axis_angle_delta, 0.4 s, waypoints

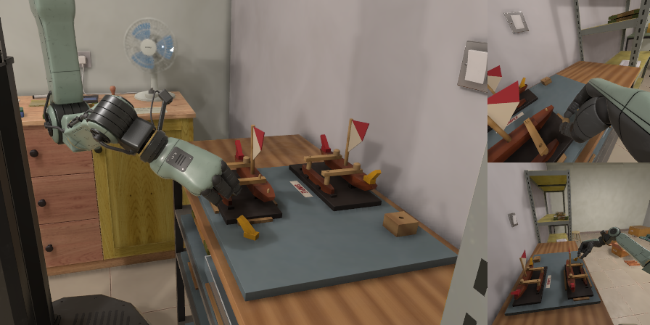R 452 -334 938, 57 43 -70, 58 -81 -2, 3, tips 20 39 149, 21 69 150, 8 53 77, -13 51 68. Camera 337 -1093 1293, 17 92 -36, 98 -17 3

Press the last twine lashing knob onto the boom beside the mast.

position: 5.5 5.7 2.2; rotation: 0.04 -0.01 1.00 15.7; gripper: 0.0; thumb: 0.1 1.0 -0.2; index: 0.1 -0.9 -0.3; middle: 0.0 0.1 -0.1; ring: 0.0 0.0 0.0
